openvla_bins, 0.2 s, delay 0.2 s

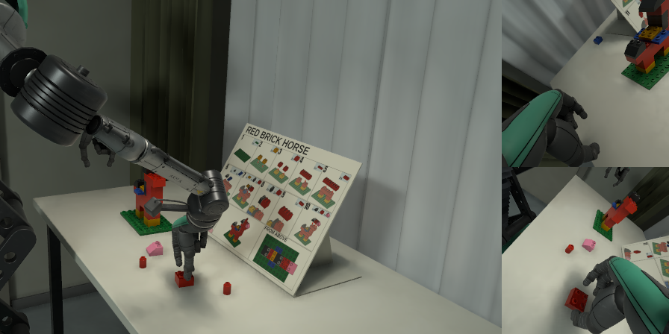R -137 203 1094, -7 96 28, -39 -28 88, 28, tips 15 17 124, 15 76 125, 6 43 74, -10 40 66, -22 39 59. L -435 -13 1535, -7 96 27, -95 2 -32, 28, tips 15 -17 124, 15 -77 125, 7 -44 74, -10 -40 66, -21 -39 60. Camera 537, 6 -96 -27

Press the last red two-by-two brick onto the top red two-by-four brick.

128 132 129 128 128 128 48 128 130 128 128 126 128 128 128 128 128 128 128 128 128 128 128 128 128 128 128 128 74 128 128 128 128 128 128 128 128 128 128 128 128 128 128 128
